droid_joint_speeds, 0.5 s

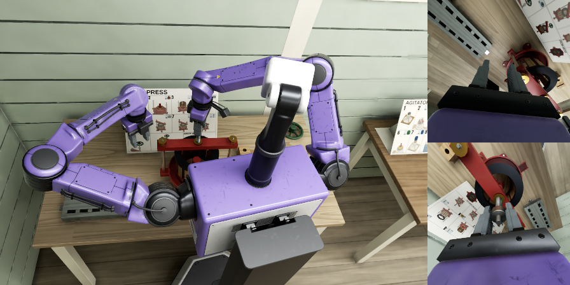R joints 146 -2 53 98 130 72 166, 400 54 339, 0 0 -100, -84 55 0, 31. L joints 135 66 50 122 -43 -100 -74, 421 270 300, -1 0 -100, 44 -90 0, 41. Torso joints 801. Base. Camera -317 287 1198, 58 -24 -78, -27 -96 9

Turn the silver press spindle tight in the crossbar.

[0.00, 0.00, 0.00, 0.00, 0.00, 0.00, 0.00, 0.51, 0.00, 0.00, 0.00, 0.00, 0.00, 0.00, 0.00, 0.56, 0.000, 0.000, 0.000, 0.000]
